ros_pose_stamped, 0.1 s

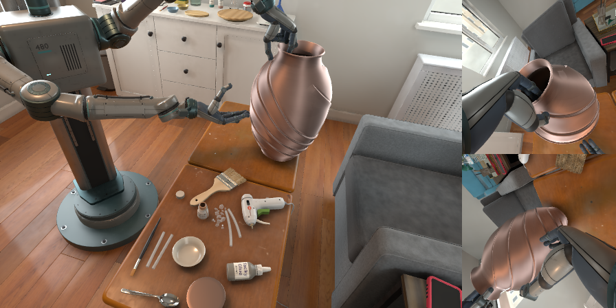R 592 388 216, 29 80 53, 39 41 -83, 93, tips 14 -10 122, 21 103 119, 4 105 123, -13 106 120, -28 101 98. L 643 487 363, -1 0 -100, -49 -87 0, 30, tips 15 -25 122, 23 -70 123, 6 -70 123, -9 -32 78, -19 -32 70. Camera 1169 -124 661, -57 49 -65, 62 78 5
right_pose: {position: {x: 0.5921, y: 0.3877, z: 0.2161}, orientation: {x: -0.484, y: 0.028, z: -0.250, w: 0.838}}
right_gripper: {position: 0.0931}
right_thumb: {thumb_x: 0.0145, thumb_y: -0.0096, thumb_z: 0.1216}
right_index: {index_x: 0.0213, index_y: 0.1034, index_z: 0.1191}
right_middle: {middle_x: 0.0038, middle_y: 0.1046, middle_z: 0.1231}
right_ring: {ring_x: -0.0126, ring_y: 0.1057, ring_z: 0.1196}
right_little: {little_x: -0.0282, little_y: 0.1014, little_z: 0.0980}
left_pose: {position: {x: 0.6431, y: 0.4872, z: 0.3625}, orientation: {x: 0.968, y: -0.253, z: -0.005, w: 0.001}}
left_gripper: {position: 0.0304}
left_thumb: {thumb_x: 0.0147, thumb_y: -0.0247, thumb_z: 0.1221}
left_index: {index_x: 0.0235, index_y: -0.0704, index_z: 0.1234}
left_middle: {middle_x: 0.0062, middle_y: -0.0698, middle_z: 0.1229}
left_ring: {ring_x: -0.0089, ring_y: -0.0315, ring_z: 0.0779}
left_little: {little_x: -0.0186, little_y: -0.0322, little_z: 0.0704}

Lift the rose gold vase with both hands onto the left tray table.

right_pose: {position: {x: 0.5924, y: 0.3886, z: 0.2160}, orientation: {x: -0.484, y: 0.028, z: -0.250, w: 0.838}}
right_thumb: {thumb_x: 0.0151, thumb_y: -0.0091, thumb_z: 0.1218}
right_index: {index_x: 0.0214, index_y: 0.1037, index_z: 0.1193}
right_middle: {middle_x: 0.0038, middle_y: 0.1048, middle_z: 0.1231}
right_ring: {ring_x: -0.0126, ring_y: 0.1058, ring_z: 0.1198}
right_little: {little_x: -0.0281, little_y: 0.1015, little_z: 0.0979}
left_pose: {position: {x: 0.6432, y: 0.4865, z: 0.3615}, orientation: {x: 0.968, y: -0.253, z: -0.005, w: 0.001}}
left_gripper: {position: 0.0305}
left_thumb: {thumb_x: 0.0145, thumb_y: -0.0246, thumb_z: 0.1218}
left_index: {index_x: 0.0235, index_y: -0.0703, index_z: 0.1234}
left_middle: {middle_x: 0.0062, middle_y: -0.0698, middle_z: 0.1231}
left_ring: {ring_x: -0.0089, ring_y: -0.0310, ring_z: 0.0764}
left_little: {little_x: -0.0172, little_y: -0.0326, little_z: 0.0702}
